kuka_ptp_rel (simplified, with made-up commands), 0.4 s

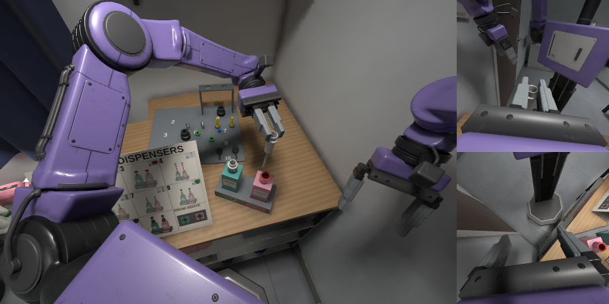R joints 162 -4 14 109 36 -97 42, 361 -146 312, -48 0 -88, 0 100 0, 94. L joints 124 20 26 80 78 -129 99, 439 88 347, -71 -69 -14, -70 72 0, 21. Torso joints 773. Base. Head 28 54. Camera 115 33 699, 52 27 -81, 46 -89 0

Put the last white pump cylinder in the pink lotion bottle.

R: PTP_REL {A1 0.17, A2 0.09, A3 -0.06, A4 0.23, A5 -0.08, A6 0.11, A7 -0.13}
L: PTP_REL {A1 -0.53, A2 -0.26, A3 0.06, A4 0.37, A5 -0.10, A6 0.98, A7 -1.21}
L: GRIP(13.0)
